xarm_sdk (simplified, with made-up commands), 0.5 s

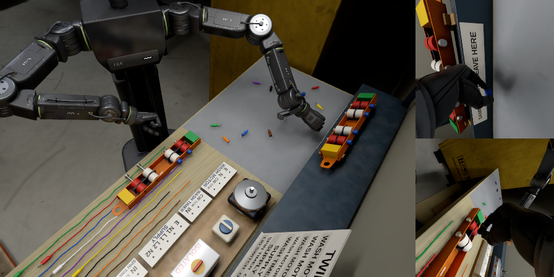R 401 6 971, 50 29 -82, -50 87 0, 0, tips 9 38 100, 17 35 102, 5 37 55, -9 35 50, -18 34 45. L 534 642 906, -18 69 -71, -98 -20 6, 6, tips 13 -25 104, 13 -50 106, 5 -37 54, -8 -34 49, -18 -32 45. Base. Camera 1046 -38 1748, -57 22 -79, 35 94 1
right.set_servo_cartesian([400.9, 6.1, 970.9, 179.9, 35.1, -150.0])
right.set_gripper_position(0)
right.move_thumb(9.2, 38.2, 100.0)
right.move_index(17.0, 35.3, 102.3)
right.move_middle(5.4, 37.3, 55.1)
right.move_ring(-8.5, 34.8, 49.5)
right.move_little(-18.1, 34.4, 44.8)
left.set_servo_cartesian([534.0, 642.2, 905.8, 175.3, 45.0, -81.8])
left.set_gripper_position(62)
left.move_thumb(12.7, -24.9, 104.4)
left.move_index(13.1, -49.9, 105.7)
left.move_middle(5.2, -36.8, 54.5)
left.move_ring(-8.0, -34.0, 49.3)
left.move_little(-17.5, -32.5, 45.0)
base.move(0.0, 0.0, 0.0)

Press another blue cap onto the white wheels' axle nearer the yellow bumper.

right.set_servo_cartesian([401.1, 5.9, 970.8, 179.8, 35.1, -150.1])
right.set_gripper_position(4)
right.move_thumb(11.1, 31.3, 102.4)
right.move_index(16.0, 41.5, 105.2)
right.move_middle(5.5, 37.2, 55.5)
right.move_ring(-8.2, 35.4, 49.1)
right.move_little(-18.2, 34.2, 45.0)
left.set_servo_cartesian([537.8, 495.1, 932.7, 166.1, 24.5, -100.6])
left.set_gripper_position(0)
left.move_thumb(14.1, -37.4, 100.9)
left.move_index(15.2, -38.3, 101.6)
left.move_middle(5.3, -37.8, 52.5)
left.move_ring(-9.0, -35.7, 47.5)
left.move_little(-17.7, -34.3, 43.4)
